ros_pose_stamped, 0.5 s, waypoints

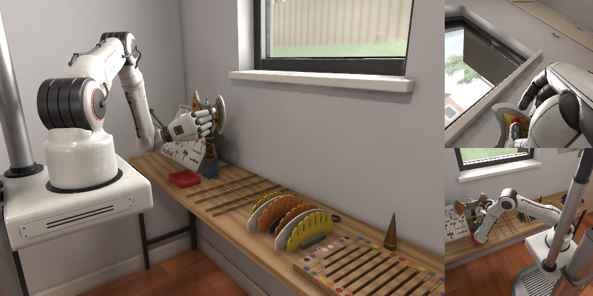R 620 328 324, 97 5 23, -1 -97 25, 14, tips 24 42 155, 24 92 157, 9 62 105, -14 57 94, -31 56 84. Base. Camera -50 -785 555, 51 81 -29, 84 -55 -4
pose: {position: {x: 0.6198, y: 0.3279, z: 0.3240}, orientation: {x: 0.613, y: 0.097, z: 0.780, w: 0.083}}
gripper: {position: 0.0140}
thumb: {thumb_x: 0.0241, thumb_y: 0.0416, thumb_z: 0.1550}
index: {index_x: 0.0244, index_y: 0.0920, index_z: 0.1569}
middle: {middle_x: 0.0092, middle_y: 0.0618, middle_z: 0.1051}
ring: {ring_x: -0.0141, ring_y: 0.0568, ring_z: 0.0938}
little: {little_x: -0.0305, little_y: 0.0556, little_z: 0.0841}
base: {forward: 0.0000, left: 0.0000, turn_left: 0.000}

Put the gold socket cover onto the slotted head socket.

pose: {position: {x: 0.5290, y: 0.3283, z: 0.3206}, orientation: {x: 0.613, y: 0.096, z: 0.780, w: 0.083}}
thumb: {thumb_x: 0.0242, thumb_y: 0.0415, thumb_z: 0.1551}
index: {index_x: 0.0244, index_y: 0.0918, index_z: 0.1568}
middle: {middle_x: 0.0092, middle_y: 0.0619, middle_z: 0.1057}
ring: {ring_x: -0.0142, ring_y: 0.0569, ring_z: 0.0936}
little: {little_x: -0.0304, little_y: 0.0554, little_z: 0.0842}
base: {forward: -0.0001, left: 0.0000, turn_left: 0.000}
